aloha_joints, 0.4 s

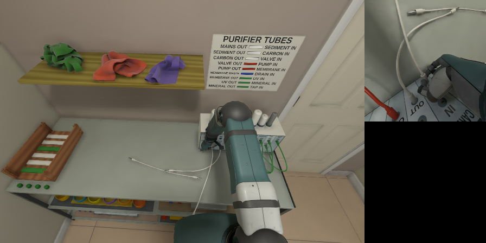R joints -4 69 87 11 -103, 622 -1 879, 35 -57 -74, -8 78 -63, 2, tips 18 35 105, 19 57 108, 7 46 62. Torso joints 844. Base. Head 2 48. Camera 19 176 1794, 67 2 -74, 4 -100 0
[-0.062, 1.200, 1.510, 0.193, -1.792, 0.02, 0.018, 0.035, 0.105, 0.019, 0.057, 0.108, 0.007, 0.046, 0.062, 0.844, 0.000, 0.000, 0.000, 0.036, 0.839]

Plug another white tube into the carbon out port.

[-0.060, 1.210, 1.489, 0.187, -1.795, 0.00, 0.019, 0.044, 0.100, 0.020, 0.048, 0.103, 0.007, 0.046, 0.062, 0.844, 0.000, 0.000, 0.000, 0.035, 0.839]
